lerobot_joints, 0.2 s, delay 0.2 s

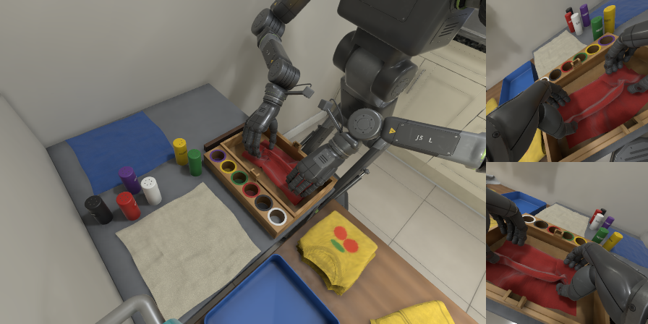R joints 30 21 -67 102 7 -57 70, 405 50 44, 1 35 -94, 98 18 8, 44, tips 15 18 125, 21 76 125, 4 76 125, -13 77 122, -28 79 109. L joints 46 56 -86 119 18 -60 90, 378 187 50, -5 -18 -98, -99 -10 7, 44, tips 15 -18 125, 21 -76 125, 4 -76 125, -13 -77 122, -27 -79 109. Torso joints 397. Base. Camera 755 425 608, -37 -50 -78, -86 50 8
{"right_j1.pos": 29.7, "right_j2.pos": 21.2, "right_j3.pos": -67.5, "right_j4.pos": 101.5, "right_j5.pos": 6.8, "right_j6.pos": -56.9, "right_j7.pos": 70.3, "right_grip.pos": 46, "right_thumb_x.pos": 14.9, "right_thumb_y.pos": 17.7, "right_thumb_z.pos": 124.6, "right_index_x.pos": 20.7, "right_index_y.pos": 76.5, "right_index_z.pos": 125.3, "right_middle_x.pos": 3.7, "right_middle_y.pos": 76.5, "right_middle_z.pos": 125.1, "right_ring_x.pos": -12.7, "right_ring_y.pos": 76.9, "right_ring_z.pos": 121.7, "right_little_x.pos": -27.5, "right_little_y.pos": 78.7, "right_little_z.pos": 109.4, "left_j1.pos": 46.1, "left_j2.pos": 56.0, "left_j3.pos": -85.8, "left_j4.pos": 118.6, "left_j5.pos": 18.2, "left_j6.pos": -59.8, "left_j7.pos": 90.1, "left_grip.pos": 46, "left_thumb_x.pos": 14.7, "left_thumb_y.pos": -17.7, "left_thumb_z.pos": 124.5, "left_index_x.pos": 21.4, "left_index_y.pos": -76.5, "left_index_z.pos": 125.2, "left_middle_x.pos": 3.9, "left_middle_y.pos": -76.2, "left_middle_z.pos": 125.3, "left_ring_x.pos": -12.6, "left_ring_y.pos": -76.7, "left_ring_z.pos": 121.6, "left_little_x.pos": -27.3, "left_little_y.pos": -78.9, "left_little_z.pos": 109.4, "t1.pos": 397.2, "forward.pos": 0.0, "left.pos": 0.0, "turn_left.pos": 0.0}

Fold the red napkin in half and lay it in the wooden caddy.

{"right_j1.pos": 32.6, "right_j2.pos": 21.6, "right_j3.pos": -67.2, "right_j4.pos": 104.9, "right_j5.pos": 9.8, "right_j6.pos": -61.0, "right_j7.pos": 70.1, "right_grip.pos": 46, "right_thumb_x.pos": 15.0, "right_thumb_y.pos": 17.5, "right_thumb_z.pos": 124.6, "right_index_x.pos": 20.6, "right_index_y.pos": 76.8, "right_index_z.pos": 125.3, "right_middle_x.pos": 3.7, "right_middle_y.pos": 76.6, "right_middle_z.pos": 125.1, "right_ring_x.pos": -12.6, "right_ring_y.pos": 77.2, "right_ring_z.pos": 121.7, "right_little_x.pos": -27.5, "right_little_y.pos": 78.9, "right_little_z.pos": 109.4, "left_j1.pos": 48.9, "left_j2.pos": 57.5, "left_j3.pos": -84.3, "left_j4.pos": 121.8, "left_j5.pos": 22.6, "left_j6.pos": -62.3, "left_j7.pos": 88.2, "left_grip.pos": 46, "left_thumb_x.pos": 14.8, "left_thumb_y.pos": -17.4, "left_thumb_z.pos": 124.5, "left_index_x.pos": 21.3, "left_index_y.pos": -76.6, "left_index_z.pos": 125.2, "left_middle_x.pos": 3.9, "left_middle_y.pos": -76.3, "left_middle_z.pos": 125.3, "left_ring_x.pos": -12.5, "left_ring_y.pos": -76.9, "left_ring_z.pos": 121.6, "left_little_x.pos": -27.1, "left_little_y.pos": -78.4, "left_little_z.pos": 109.4, "t1.pos": 396.8, "forward.pos": 0.0, "left.pos": 0.0, "turn_left.pos": 0.0}
